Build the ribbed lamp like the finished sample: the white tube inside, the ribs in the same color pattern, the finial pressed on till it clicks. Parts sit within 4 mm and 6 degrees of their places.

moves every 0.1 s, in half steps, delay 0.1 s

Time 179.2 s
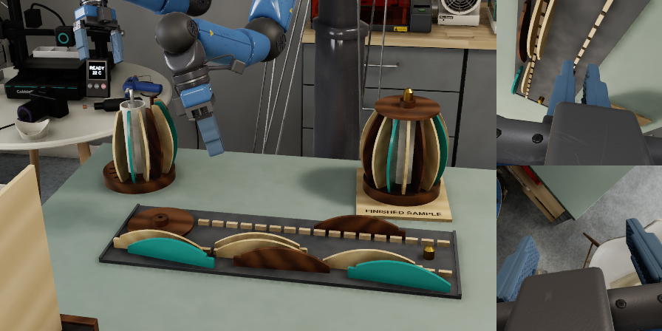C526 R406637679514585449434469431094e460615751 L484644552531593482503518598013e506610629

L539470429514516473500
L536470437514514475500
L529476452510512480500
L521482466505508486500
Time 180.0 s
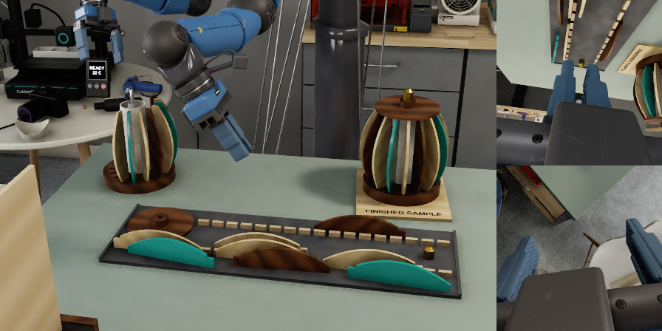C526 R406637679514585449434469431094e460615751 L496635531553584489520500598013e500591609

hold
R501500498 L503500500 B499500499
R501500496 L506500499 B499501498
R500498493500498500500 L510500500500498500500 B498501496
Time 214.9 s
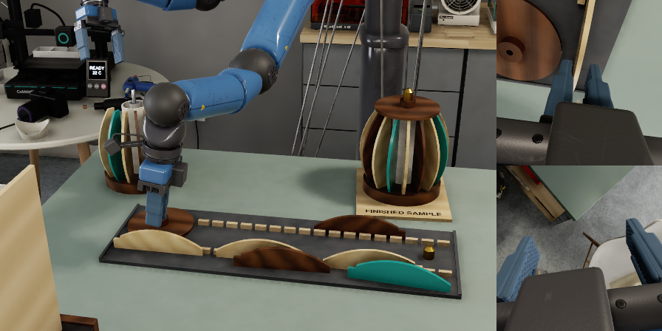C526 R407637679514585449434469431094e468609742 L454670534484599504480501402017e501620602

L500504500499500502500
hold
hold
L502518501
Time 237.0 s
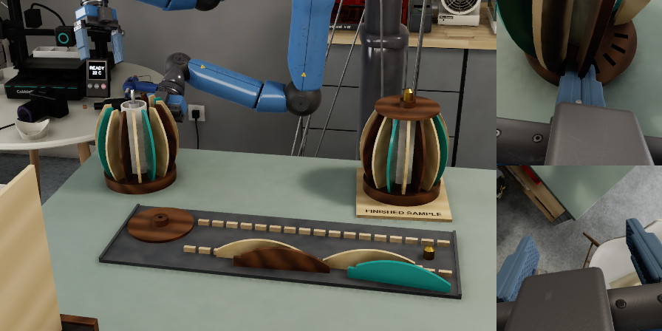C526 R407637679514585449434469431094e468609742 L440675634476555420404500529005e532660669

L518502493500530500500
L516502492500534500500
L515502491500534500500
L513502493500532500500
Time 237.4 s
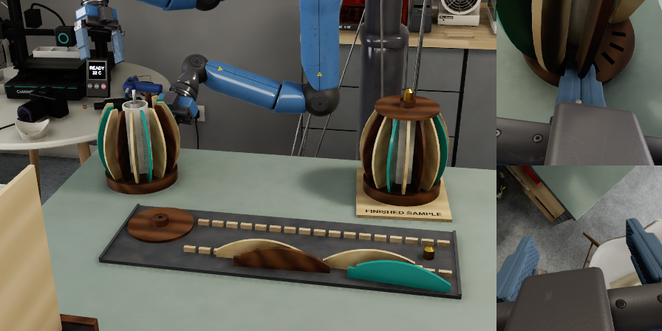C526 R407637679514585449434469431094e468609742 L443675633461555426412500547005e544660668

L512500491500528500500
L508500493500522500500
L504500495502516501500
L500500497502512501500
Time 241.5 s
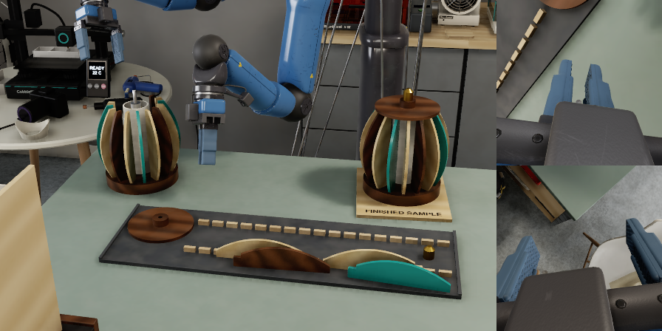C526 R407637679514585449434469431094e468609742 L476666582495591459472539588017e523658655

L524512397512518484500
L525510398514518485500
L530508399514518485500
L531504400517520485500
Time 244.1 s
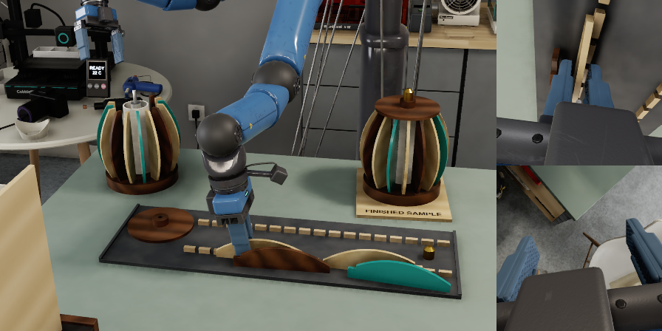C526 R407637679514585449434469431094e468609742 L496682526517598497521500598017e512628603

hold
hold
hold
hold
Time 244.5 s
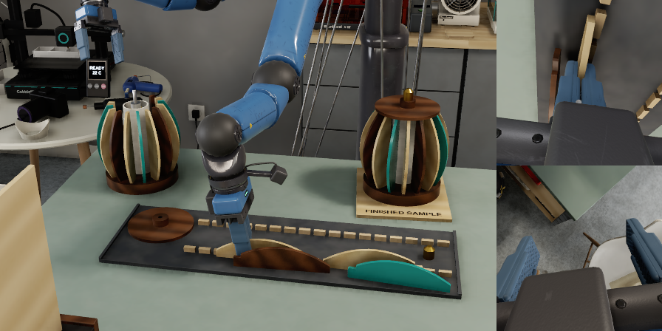C526 R407637679514585449434469431094e468609742 L496681526517598497521500598005e512628603

hold
hold
L500476503
L500452503499500502500
L497440510495496504500
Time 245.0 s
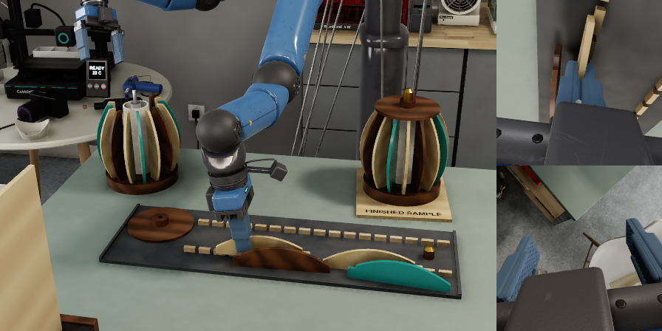C526 R407637679514585449434469431094e468609742 L496678526517598496521500598005e512628603

L493442520492492507500
L484460531486486512500
L477480540481480518500
L471490551480478520500
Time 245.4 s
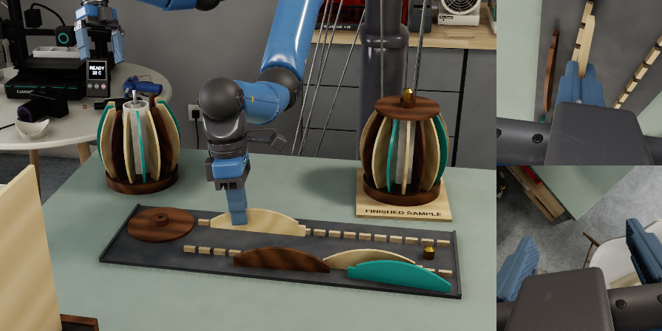C526 R407637679514585449434469431094e468609742 L493668531510599488512510599005e513632608

L473488555480480520500
L472486559481480521500
L474482563481478521500
L473480565481478521500
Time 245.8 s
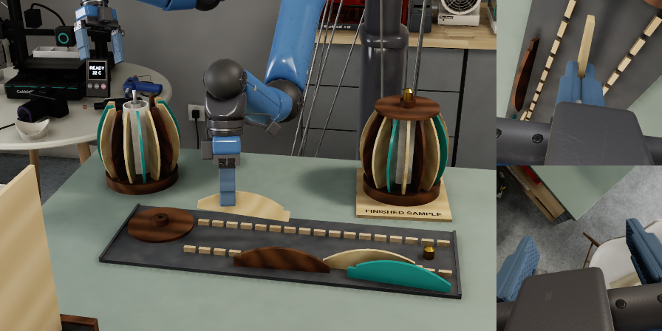C526 R407637679514585449434469431094e468609742 L487665544498596474493526596005e516644622

L473480568481478521500
L472478569481478521500
L474478571480478523500
L475478569482478524500
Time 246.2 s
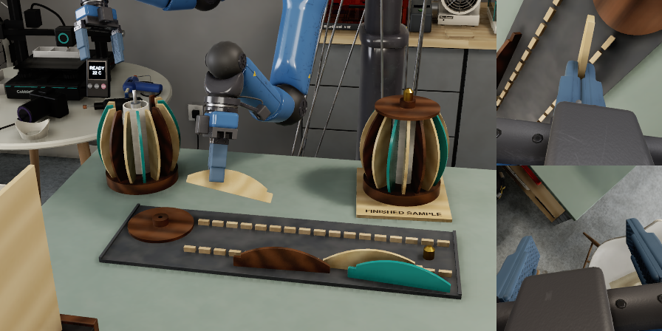C526 R407637679514585449434469431094e468609742 L481660559488590458472537588005e519653638

L476478570483478522500
L477478573481478521500
L476478575481478521500
L476476575481478521500
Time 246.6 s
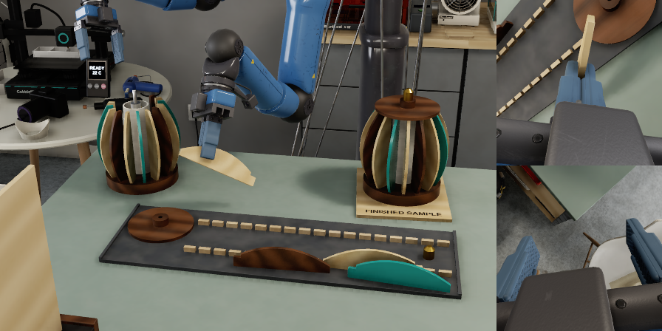C526 R407637679514585449434469431094e468609742 L475655575482580443451543576005e524658654

L477476576483478522500
L480478578482480524500
L482478579482480524500
L482478582482480524500
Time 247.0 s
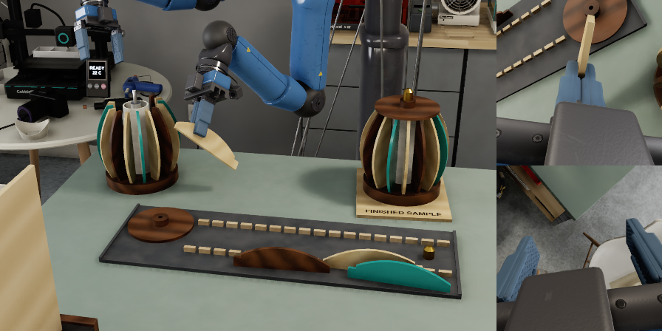C526 R407637679514585449434469431094e468609742 L470650592480568429432542560005e533660667

L483480585482480524500
L483480588482482527500
L482480589484484528500
L478484591484484528500
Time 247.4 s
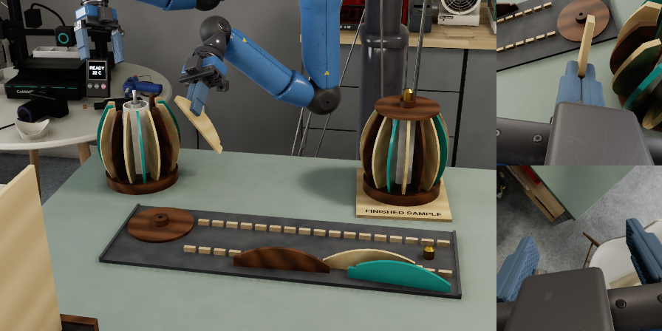C526 R407637679514585449434469431094e468609742 L467645612479553418417535543005e543660670

L471488591484484528500
L459494587484486528500
L449500582484486528500
L438504571484486528500
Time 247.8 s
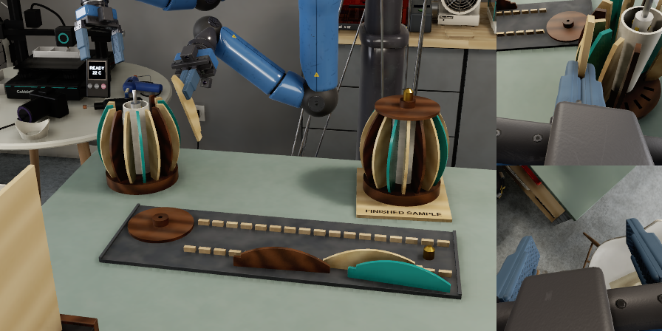C526 R407637679514585449434469431094e468609742 L459643631479536409407520530005e541660668

L429506556484488528500
L426508537483490525500
L434510517486492522500
L456512482493494512500
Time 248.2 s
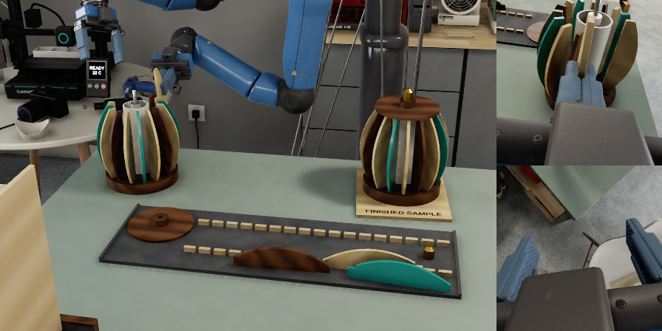C526 R407637679514585449434469431094e468609742 L444644642482520404402504519005e527659672

L478514453
L492514448
L498510460500502500500
L497506480
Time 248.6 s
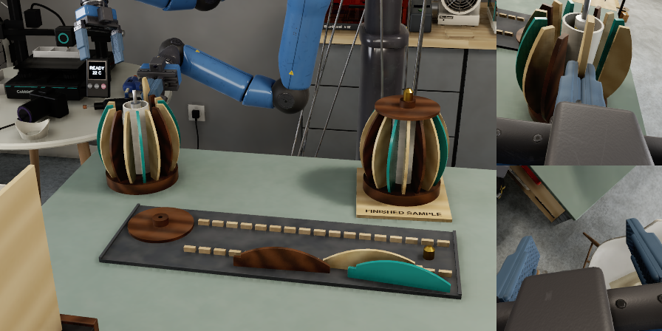C526 R407637679514585449434469431094e468609742 L439647633483517403402500517005e523659672

hold
hold
hold
L500504493
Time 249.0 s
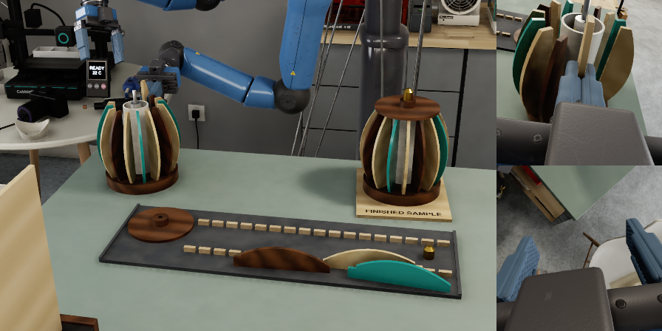C526 R407637679514585449434469431094e468609742 L439648632482517403402500518005e524659671

L500508487
L500512490
L500512497
L500512500
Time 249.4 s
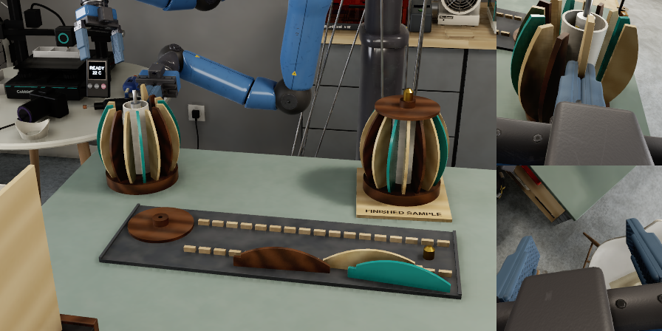C526 R407637679514585449434469431094e468609742 L439650630482517403402500518005e525659671

L502512501
L502512501
L500510500
L500506500
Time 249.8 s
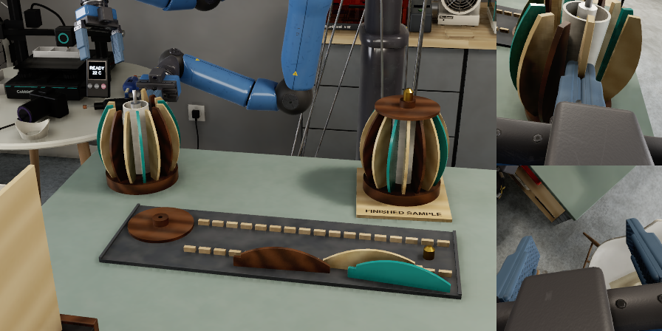C526 R407637679514585449434469431094e468609742 L439653630482517403402500518005e526659671

hold
hold
L502506501
L503512500500504500500
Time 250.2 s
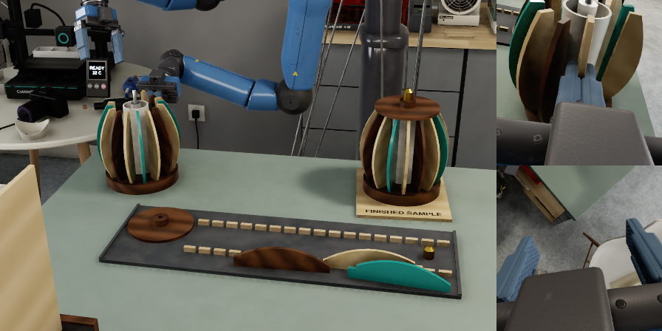C526 R407637679514585449434469431094e468609742 L439653630482517403402500518005e526659671

L506508499500514500500
L510502500500522500500
L514500498500530500500
L514500495500536500500
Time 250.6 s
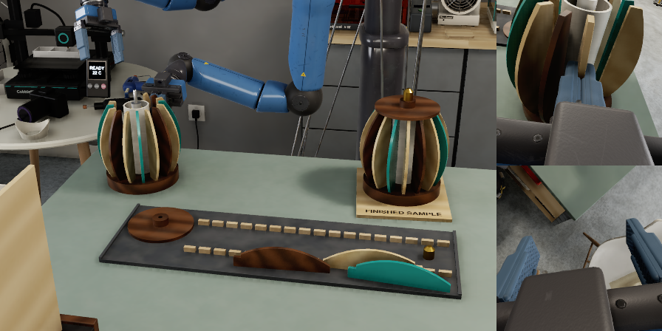C526 R407637679514585449434469431094e468609742 L440655630472517406404500528005e532660670

L512500494500540500500
L512500494498540499500
L510500493498538499500
L509500495498534499500
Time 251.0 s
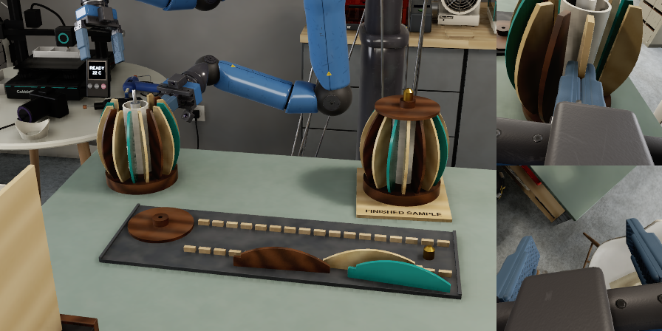C526 R407637679514585449434469431094e468609742 L443655629448517416415500553005e550659666

L507500498500528500500
L504500498500520500500
hold
hold
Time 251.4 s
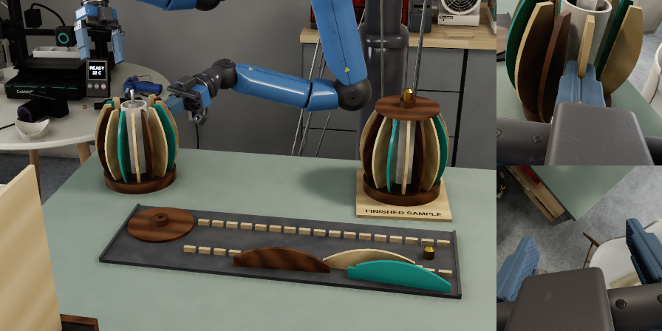C526 R407637679514585449434469431094e468609742 L445655628435517426425500566005e561656667

hold
L500500500500504500500
hold
hold
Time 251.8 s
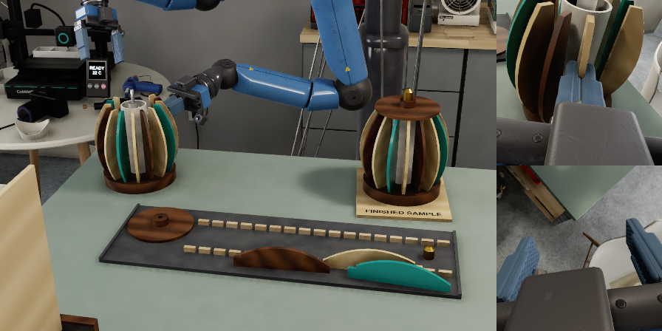C526 R407637679514585449434469431094e468609742 L445655628435517426425500566005e562656668

hold
hold
hold
hold
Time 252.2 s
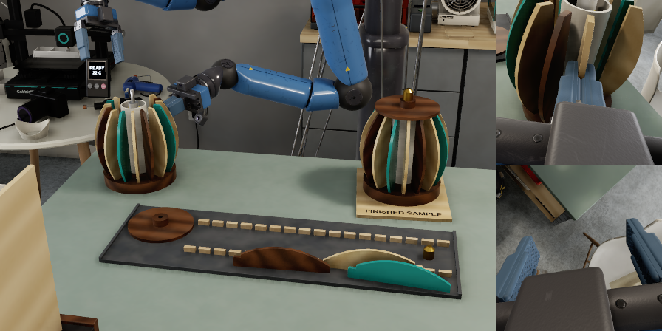C526 R407637679514585449434469431094e468609742 L445655628435517426425500566005e562656668

hold
hold
hold
hold
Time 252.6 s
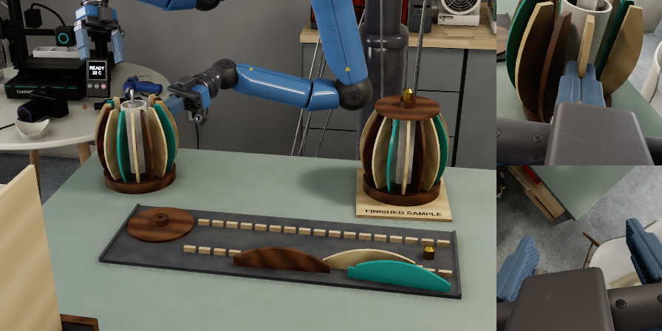C526 R407637679514585449434469431094e468609742 L445655628435517426425500566005e562656668

hold
hold
hold
L500500500500504500512
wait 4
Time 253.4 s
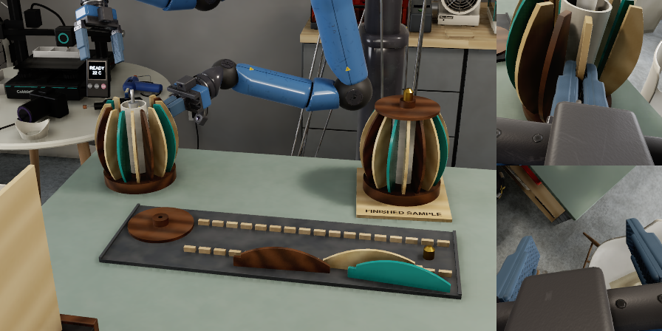C526 R407637679514585449434469431094e468609742 L445655628434517427425500567016e562656668

hold
hold
L510496513
L525492527
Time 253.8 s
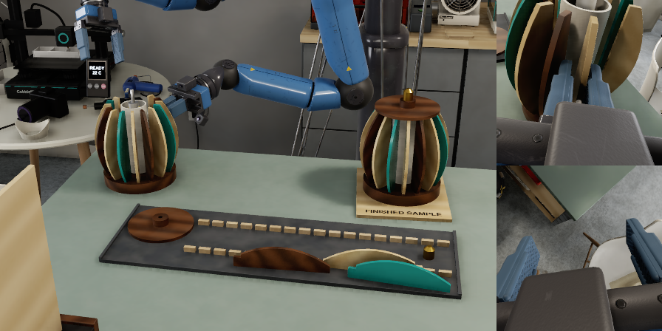C526 R407637679514585449434469431094e468609742 L445655628434517427426500567017e563656668

L536482528499496494500
L545474520501492486500
L544472498504486478500
L539470475504482472500
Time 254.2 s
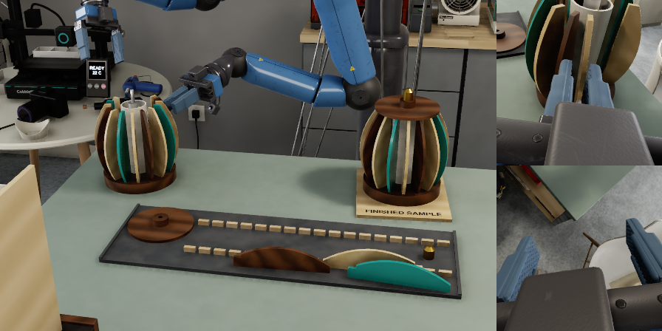C526 R407637679514585449434469431094e468609742 L453651633438523425424505564017e567654663

L536474457504482468500
L533478447506482466500
L527482438507482468500
L522488429507484468500
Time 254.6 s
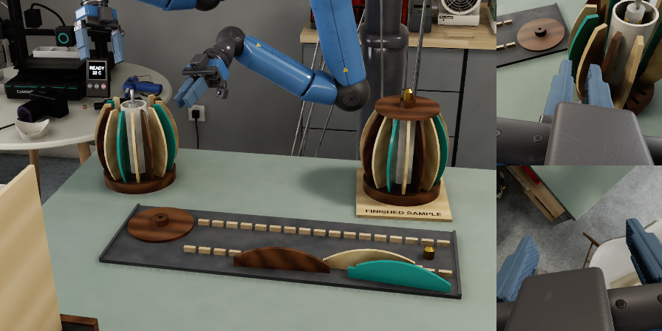C526 R407637679514585449434469431094e468609742 L461645623456538419419522554017e561656667

L519494419508488466500
L521496410511492466500
L530502405513498467500
L542508406514502468500
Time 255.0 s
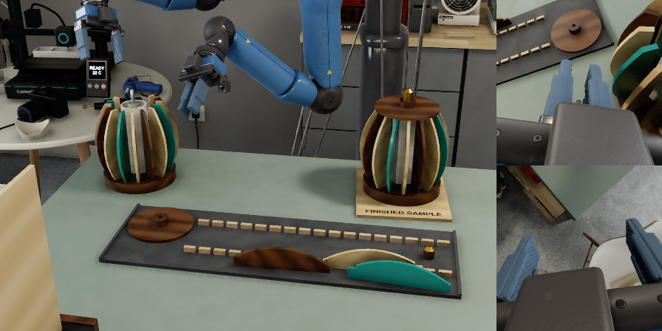C526 R407637679514585449434469431094e468609742 L466644604474554420423538551017e545659671

L554510410515506471500
L565510416515510474500
L575512422514512475500
L579512427513514477500
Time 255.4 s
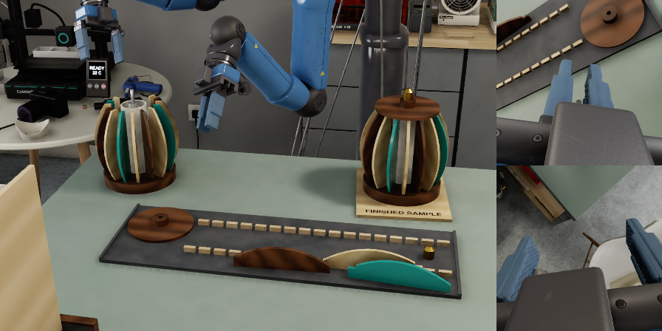C526 R407637679514585449434469431094e468609742 L478646585482567428435547560017e534660668

L581512431513514480500
L584512433513514480500
L584512436514514478500
L586514437514516478500
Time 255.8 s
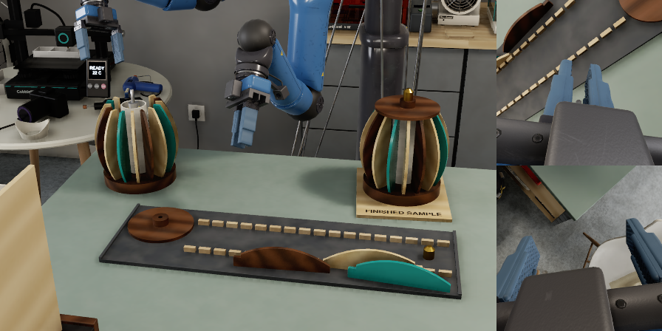C526 R407637679514585449434469431094e468609742 L496649570486577438451549572017e531659660

L587514439513516480500
L587514439513516480500
L586512437513516480500
L586512437514516478500
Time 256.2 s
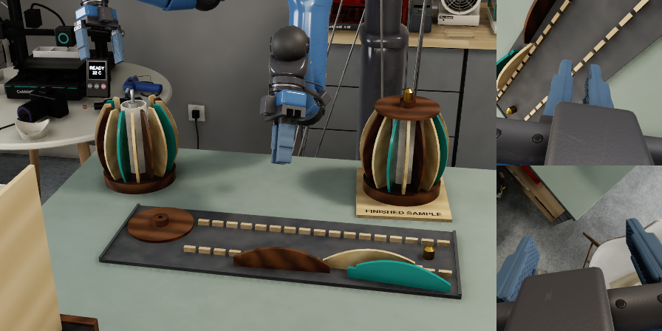C526 R407637679514585449434469431094e468609742 L516652556491585448468547582017e531657646

L585514439514516478500
L584514436515516477500
L582514432517516475500
L580514432518516473500
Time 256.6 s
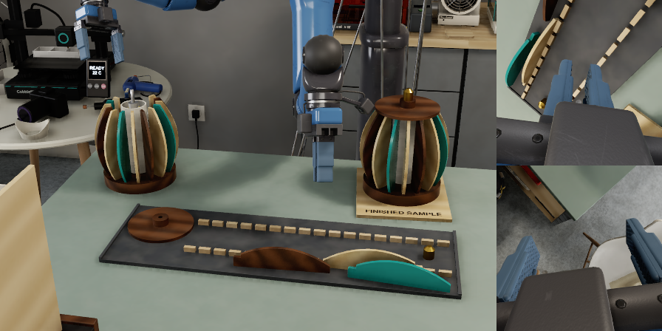C526 R407637679514585449434469431094e468609742 L534656542500591459487540591017e535652631

L576516434516516472500
L571516434516518472500
L564516433516516469500
L557518433516516469500
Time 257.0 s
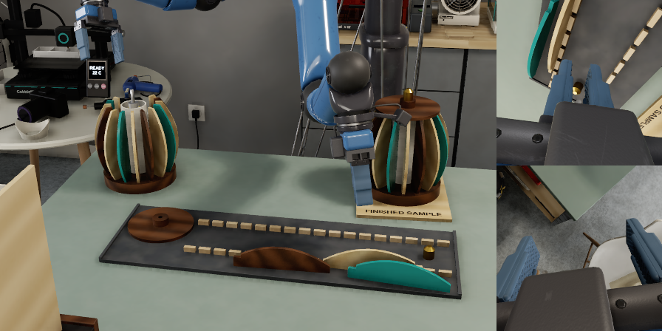C526 R407637679514585449434469431094e468609742 L551659527514595472506528596017e539643616

L550518432516516469500
L548518431516514469500
L540518435514514473500
L531516443513512477500
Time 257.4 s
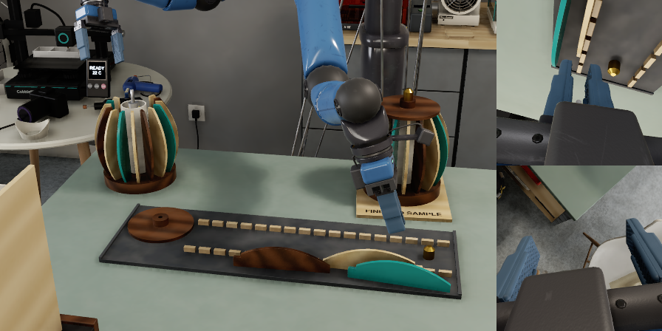C526 R407637679514585449434469431094e468609742 L563664512532593482522512597017e539630602

L521516453510508480500
L512514464507506485500
L504518478505504491500
L499522492
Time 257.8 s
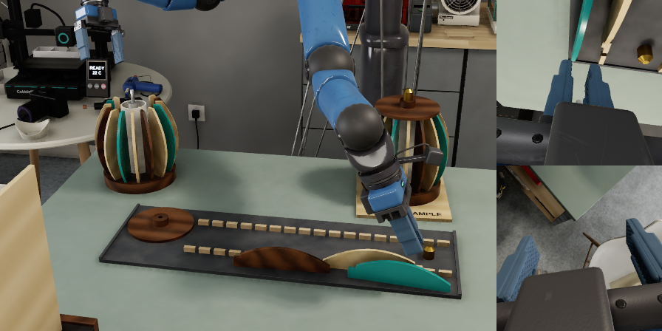C526 R407637679514585449434469431094e468609742 L568667503543589487528500596017e539616591

L497518498
L498508499
hold
hold
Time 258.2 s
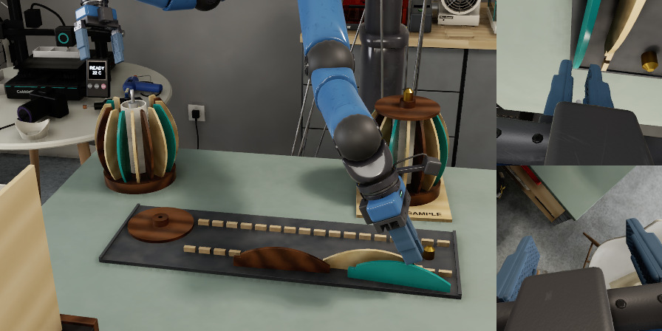C526 R407637679514585449434469431094e468609742 L567671502544589487529500596017e539614589

hold
L500516500500502500500
L501532498
L502534501
L500526500
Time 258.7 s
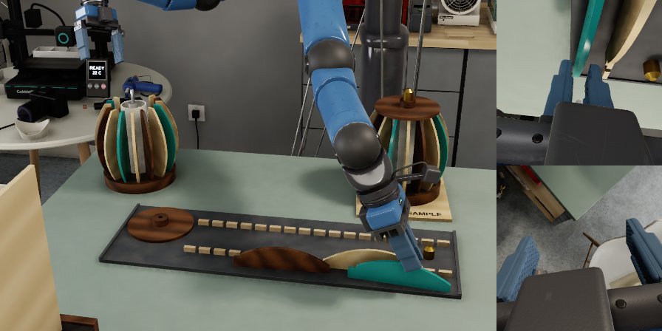C526 R407637679514585449434469431094e468609742 L567675502544589487529500596017e539613589

L500516500
hold
hold
L500498503500500500483
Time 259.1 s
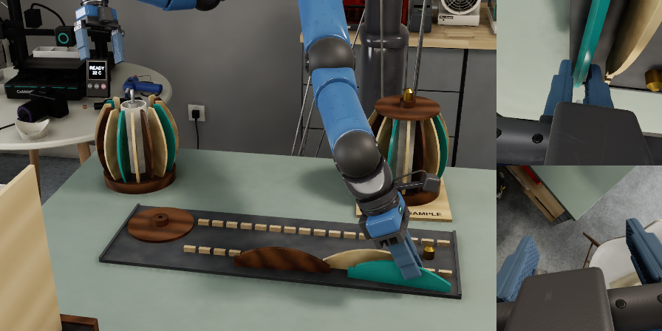C526 R407637679514585449434469431094e468609742 L567678502544589487529500596017e539612588

hold
L500500500
hold
hold
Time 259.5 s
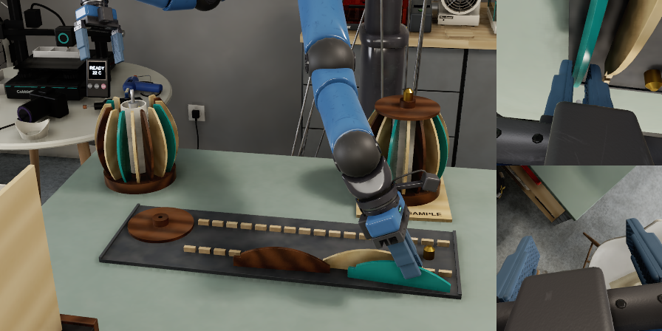C526 R407637679514585449434469431094e468609742 L567678502544589487529500596009e539612589

hold
hold
hold
L500476500
L500452500
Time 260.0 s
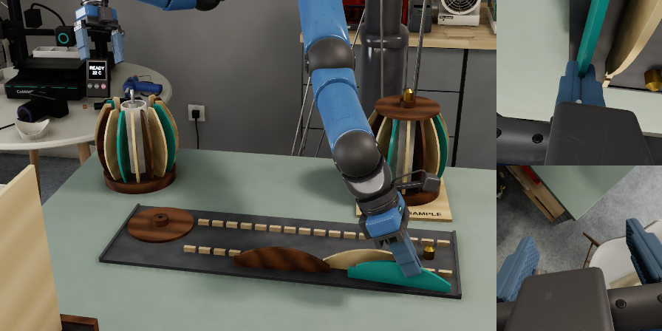C526 R407637679514585449434469431094e468609742 L567677502544589487529500596005e539612589

L496440505498502499500
L489438511495504496500
L473452522489506494500
L458470531486508492500
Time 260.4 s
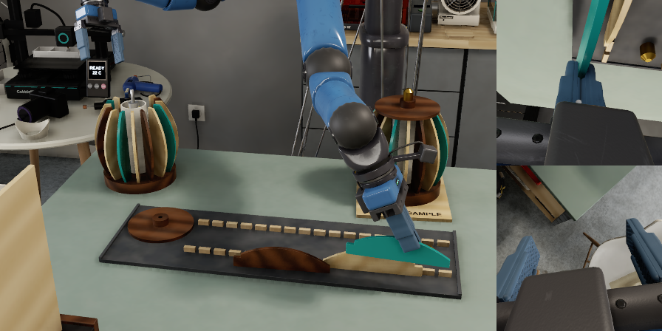C526 R407637679514585449434469431094e468609742 L565665503545588483532503595005e538618592

L444480543483512487500
L434480553481514485500
L428482561478516486500
L424484566477516485500
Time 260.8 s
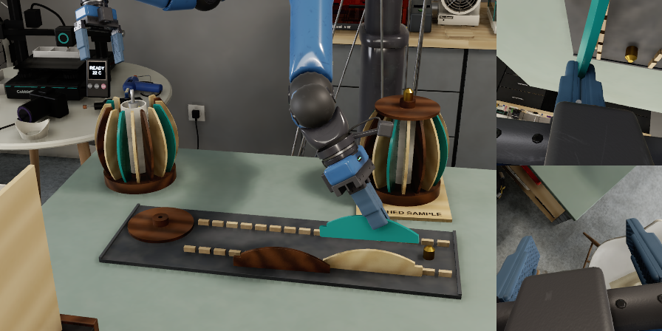C526 R407637679514585449434469431094e468609742 L552660514550580466541512590005e531635607

L425486568478516486500
L425486568478516486500
L426486570478516486500
L427486572478516486500
